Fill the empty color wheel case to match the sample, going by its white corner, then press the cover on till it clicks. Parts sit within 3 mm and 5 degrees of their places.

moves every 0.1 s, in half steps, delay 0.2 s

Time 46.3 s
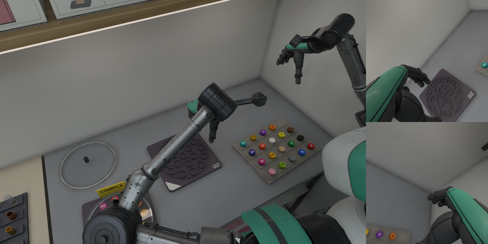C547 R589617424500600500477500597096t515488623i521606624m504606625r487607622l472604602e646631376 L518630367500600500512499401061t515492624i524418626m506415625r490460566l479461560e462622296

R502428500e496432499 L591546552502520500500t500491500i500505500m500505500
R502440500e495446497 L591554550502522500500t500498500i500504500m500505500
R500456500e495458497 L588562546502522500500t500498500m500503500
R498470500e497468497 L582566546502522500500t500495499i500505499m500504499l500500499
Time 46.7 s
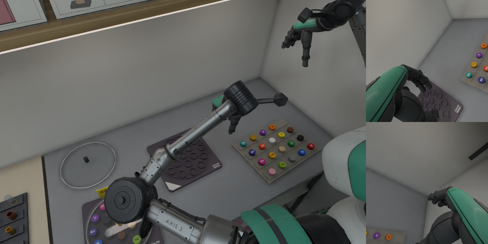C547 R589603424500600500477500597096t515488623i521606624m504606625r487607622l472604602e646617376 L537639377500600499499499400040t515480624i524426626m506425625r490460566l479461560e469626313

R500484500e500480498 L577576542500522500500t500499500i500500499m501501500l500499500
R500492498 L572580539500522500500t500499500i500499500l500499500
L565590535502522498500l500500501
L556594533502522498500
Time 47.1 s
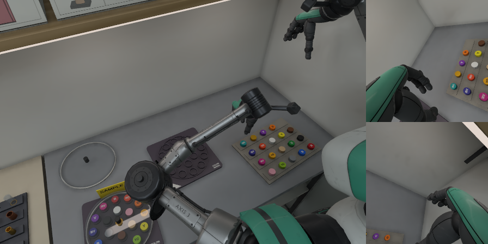C547 R589598424500600500477500597096t515488623i521606624m504606625r487607622l472604602e645612376 L553653386499600499483499401036t515478624i524428625m507427625r490460566l479461560e477632324

L547596527502520500500
L535592521502520500500e518536506
L526586515502518500500l500500499e510532498
L517578511502516500500e505530493
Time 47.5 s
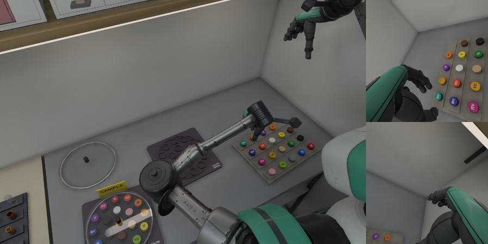C547 R589598424500600500477500597096t515488623i521606624m504606625r487607622l472604602e645612376 L563672391500600499469499405036t515479624i524428625m507427625r490460566l479461560e482641327

L510566506502516500500
L503552503500514500500
L500540502500510500500
L500528500500508500500
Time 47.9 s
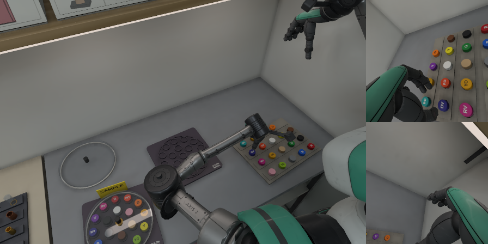C547 R589598424500600500477500597096t515488623i521606624m504606625r487607622l472604602e646612376 L566686393500600500459500409036t515478624i524428625m507427625r490460566l478461559e483646326

L500516500
hold
hold
hold
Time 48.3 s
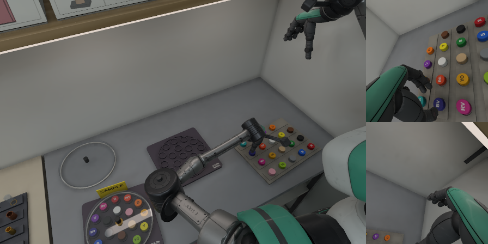C547 R589598424500600500477500597096t515488623i521606624m504606625r487607622l472604602e646612376 L566690393500600500455500410036t515478624i524428625m507427625r490460566l478461559e483647325

hold
hold
L499502496
L498506492
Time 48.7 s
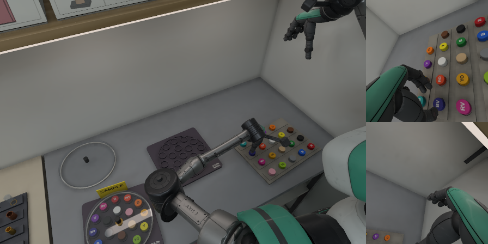C547 R589598424500600500477500597096t515488623i521606624m504606625r487607622l472604602e646612376 L566690393500600500456500410036t515478624i524428625m507427625r490460566l478461559e483647325

L498508490
L498508490
L498508492
L498508492
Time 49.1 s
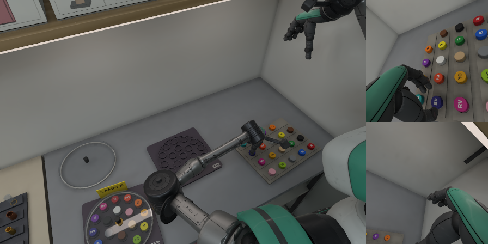C547 R589598424500600500477500597096t515488623i521606624m504606625r487607622l472604602e646612376 L566691392500600500456500410036t515478624i524428625m507427625r490460566l478461559e482648324

L499508496
L500510498
L500510500
L500510500
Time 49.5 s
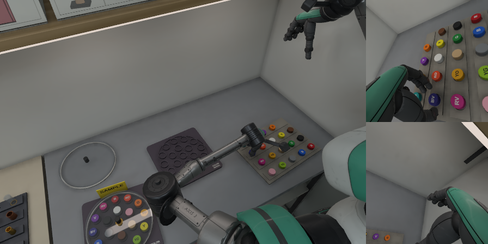C547 R589598424500600500477500597096t515488623i521606624m504606625r487607622l472604602e646612376 L565693391500600500456500410036t515478624i524428625m507427625r490460566l478461559e482649323

L500508500
L500508500
L500508500
L500510500
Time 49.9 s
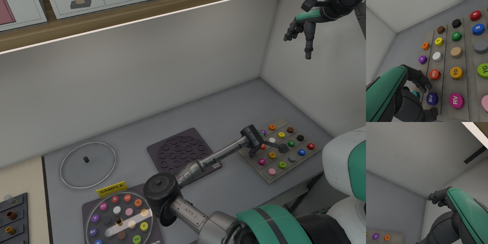C547 R589598424500600500477500597096t515488623i521606624m504606625r487607622l472604602e646612376 L565695391500600500456500410036t515478624i524428625m507427625r490460566l478461559e482650323

L500510498
L500510498
L500508498
L500510500
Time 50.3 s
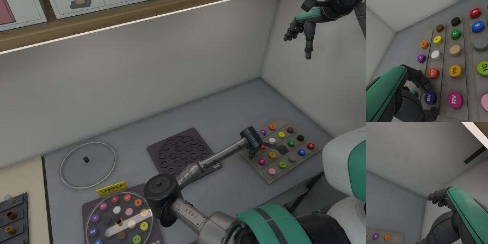C547 R589598424500600500477500597096t515488623i521606624m504606625r487607622l472604602e646612376 L565697391500600500456500410036t515478624i524428625m507427625r490460566l478461559e482651322

L502510500
L500500500
L500498498m499500500
hold
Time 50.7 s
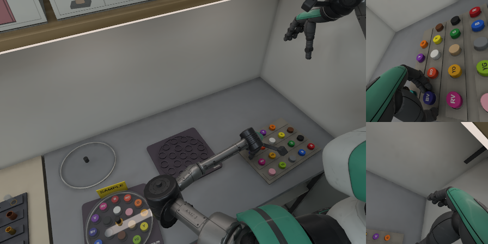C547 R589598423500600500477500597096t515488623i521606624m504606625r487607622l472604602e646612375 L565698391500600500456500410036t515478624i524428625m507427625r490460566l478461559e482651322

hold
hold
hold
L502500502t500498500i500502500m501502500
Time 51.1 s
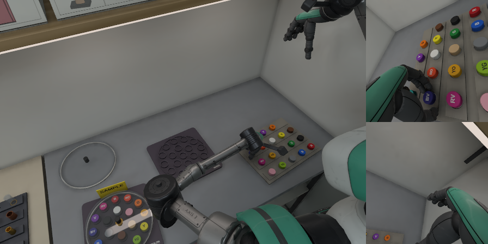C547 R589598424500600500477500597096t515488623i521606624m504606625r487607622l472604602e646612376 L565698391500600500456500410036t515478624i524428625m506427625r490460566l478461559e482651322

L503498503t500493500i500508500m501508500
Lt500498500i500503500m500502500
Lt500494499i500503499m500502499r500500499
L500500500t501488497i499505498m499505498r500500497l501500498
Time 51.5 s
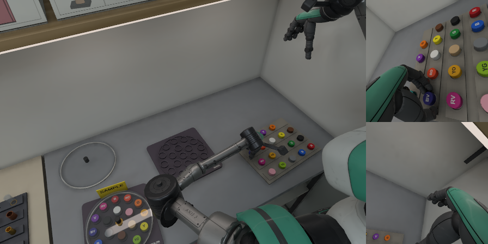C547 R589598424500600500477500597096t515488623i521606624m504606625r487607622l472604602e646612376 L566697391500600500456500410027t515474624i524433625m507432625r490460566l478461559e482651323

Lt500499500i500502500m500502500r500500501l501500500
Lt500504501i500500501m500503501
Lt500499500m500501500r500500501l500500501
Lt501490498i499503499m500503499r500500497l500500498
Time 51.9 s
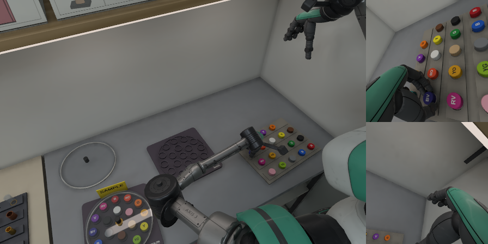C547 R589598424500600500477500597096t515488623i521606624m504606625r487607622l472604602e646612376 L566698391500600500456500410023t515472624i524434625m506434625r491460566l479461559e482651323

L500496500t501483495i499508498m500507497
L500482500t500491498i500505499m500505498r500500497l501500497
L494464499t500492498i500505499m500506498r500500497l501499497
L472452496
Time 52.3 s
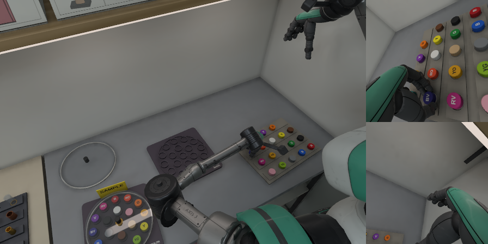C547 R589598424500600500477500597096t515488623i521606624m504606625r487607622l472604602e646612376 L566696391500600500456500410019t516469623i524435625m506434625r491460563l479461557e482651323

L445452494t500490498i499505499m500507498r499500497l500500498
L418460491i499506498r499500497l500500498
L399470489500502500500t501488497l500500498
L391478487m499507498r500499498l500499498
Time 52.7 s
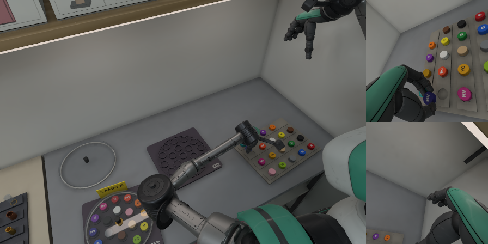C547 R589598424500600500477500597096t515488623i521606624m504606625r487607622l472604602e646612376 L556688390500600500456500410019t515470624i524436625m506435625r490460559l479460554e476646318

L389486488t501486496r500499498e450466423
L389492488l500499499
L387494488i499506499m500507497r500499499l500499499
L387498488498502498500t501486496
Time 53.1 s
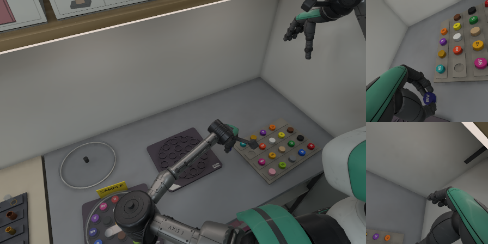C547 R589598424500600500477500597096t515488623i521606624m504606625r487607622l472604602e646612375 L534684388500600500455500411019t515469624i524436625m506435625r490459557l479459552e466640302

L387500488m500508497r500498499
L387504488500502500500
L387508488t501485495i499507498
L389510488
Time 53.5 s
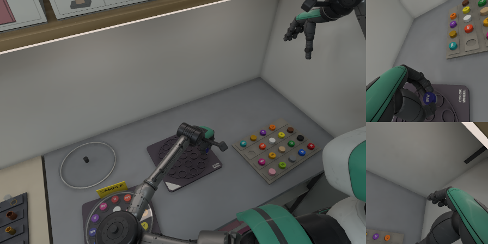C547 R589598424500600500477500597096t515488623i521606624m504606625r487607622l472604602e646612375 L511685386501600500454500411019t515469624i524436625m506436625r490458556l478458551e461635289

L391512489498502500500t501484495
L399516489
L412520491
L428520491
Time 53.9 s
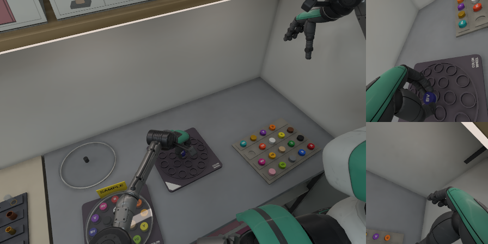C547 R589598424500600500477500597096t515488623i521606624m504606625r487607622l472604602e646612375 L489687384501600499453500412018t515469624i524436625m506435625r490457556l478458551e460633281

L445518494500502502500
L464516496
L479512496
L491506498
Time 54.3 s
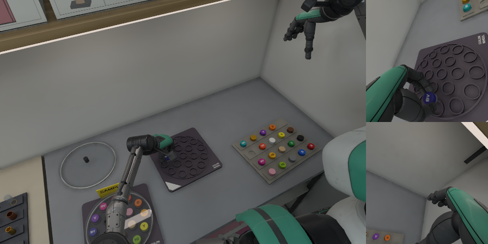C547 R589598424500600500477500597096t515488623i521606624m504606625r487607622l472604602e646612375 L477691383500600500452500412018t515469624i524436625m506435625r490457556l478458551e460633279

hold
L500500500
hold
hold
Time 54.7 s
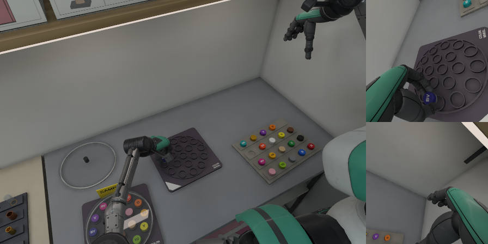C547 R589598424500600500477500597096t515488623i521606624m504606625r487607622l472604602e646612375 L476692382500600500452500412018t515469624i524436625m506435625r490457556l478458551e460633279

L501510494
L500522490
L500526492
L499520496
